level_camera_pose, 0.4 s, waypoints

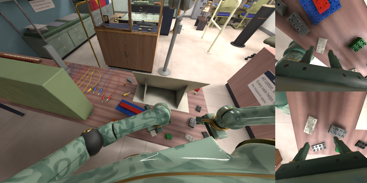R 372 555 145, 0 100 1, -3 -1 100, 81. L 93 563 160, -1 100 -1, 95 1 31, 49. Base. Camera 614, 0 79 62, 100 0 0
R593639286500600501497499600081 L523641290499600499595501531049 B500500500

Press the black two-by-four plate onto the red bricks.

R605641281500600500490500600081 L523643290500600499595501530049
